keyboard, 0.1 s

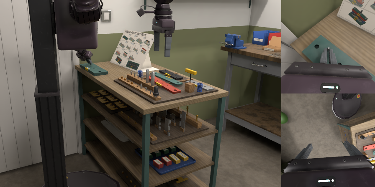R 84 204 1107, 0 100 0, -28 0 96, 110. L -383 491 2148, 28 72 64, 92 0 -40, 7. Base. Camera 1361, 0 33 95, 100 -1 0

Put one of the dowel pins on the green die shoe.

L> f4 x7
